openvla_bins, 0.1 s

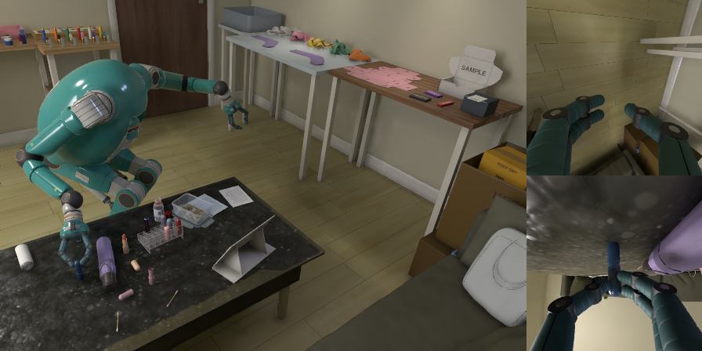R -618 288 1318, 28 85 -44, 93 -14 34, 11, tips 0 -14 145, 12 12 146, -12 16 147. L -112 -275 2125, 43 70 56, 77 -61 17, 27, tips 0 23 145, 12 -21 146, -12 -21 146. Base. Camera 1438, 6 -86 -51

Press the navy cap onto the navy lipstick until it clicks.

128 128 128 128 128 128 24 128 126 128 128 130 128 128 130 128 128 128 128 128 128 128 56 128 128 128 128 128 128 128 128 128 128 128 128
